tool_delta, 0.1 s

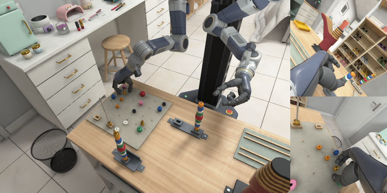R -162 622 666, 0 100 0, -100 0 -3, 30, tips 15 24 125, 24 69 125, 6 69 125, -9 40 66, -22 39 60. L 221 483 446, -93 18 -32, -32 0 95, 21, tips 15 -21 125, 15 -72 125, 6 -44 74, -10 -40 66, -22 -39 60. Base. Camera 652, -7 71 70, 100 9 0

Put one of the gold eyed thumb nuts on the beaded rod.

R499500506500500500499t500500500i500500500m500500500r500500500l500500500 L500500500500500500501t500500500i500500500m500500499l500500500 B500500500
